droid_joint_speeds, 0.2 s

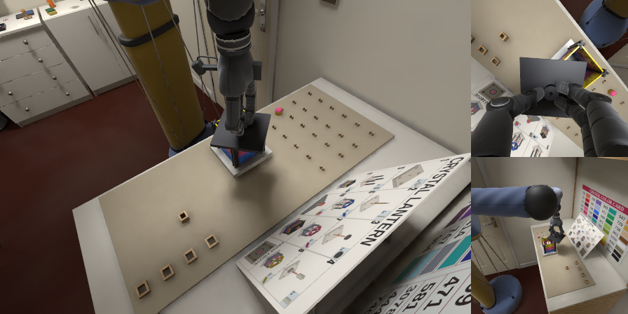R joints 99 55 -112 109 -74 -1 30, 707 -374 1100, 2 0 -100, -39 92 -1, 19, tips 0 -21 177, 15 20 178, -15 20 178. Torso joints 928. Base. Camera 952 -676 1472, -41 45 -79, 80 60 -7

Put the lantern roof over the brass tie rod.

[-0.01, -0.01, 0.08, 0.37, -0.08, -0.11, 1.84, 0.97, 0.000, 0.000, 0.000, 0.000, 0.000, 0.000, 0.000, 0.000, 0.000, 0.001, 0.000, 0.000, 0.00]
